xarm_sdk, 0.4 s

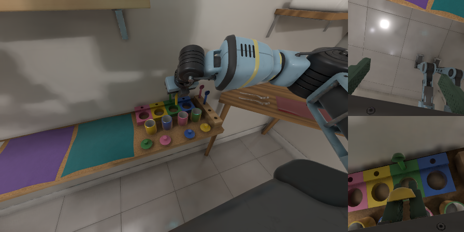R 625 -184 140, 58 -2 -82, -2 -100 0, 11. L 354 352 240, 0 0 -100, 0 -100 0, 110. Base. Head -20 46. Camera 226 -28 437, 65 -24 -72, -35 -94 0
right.set_servo_cartesian([625.2, -183.7, 139.9, 179.8, -35.3, -1.3])
right.set_gripper_position(85)
left.set_servo_cartesian([353.6, 351.7, 239.6, -179.9, 0.0, 0.0])
left.set_gripper_position(850)
base.move(0.0, 0.0, 0.0)
head.move(-20.2, 45.9)

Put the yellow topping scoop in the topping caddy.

right.set_servo_cartesian([664.5, -125.5, 138.2, 179.8, -35.4, -1.3])
right.set_gripper_position(51)
left.set_servo_cartesian([353.5, 351.7, 239.5, -180.0, 0.0, 0.0])
base.move(0.0, 0.2, 0.0)
